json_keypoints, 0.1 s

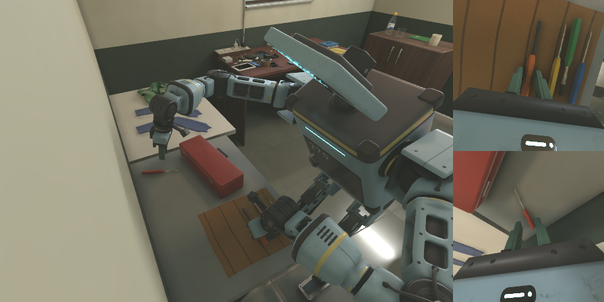R 627 -346 116, 15 -9 -98, 49 87 0, 27. L 442 58 19, 0 -41 -91, -100 2 -1, 25. Base. Camera 730 409 719, -35 -69 -64, -89 46 -1
{"right": {"points": [608.7, -335.2, 234.4, 615.8, -366.0, 116.3, 638.7, -325.3, 116.3]}, "left": {"points": [441.9, 107.2, 129.1, 419.7, 58.8, 19.3, 464.2, 58.0, 19.6]}, "base": [0.0, 0.0, 0.000]}

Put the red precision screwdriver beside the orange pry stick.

{"right": {"points": [628.0, -360.8, 218.0, 640.6, -392.6, 100.7, 659.2, -349.7, 100.4]}, "left": {"points": [442.2, 107.2, 129.4, 417.5, 58.7, 19.6, 467.0, 57.9, 20.0]}, "base": [0.1, 0.0, 0.000]}
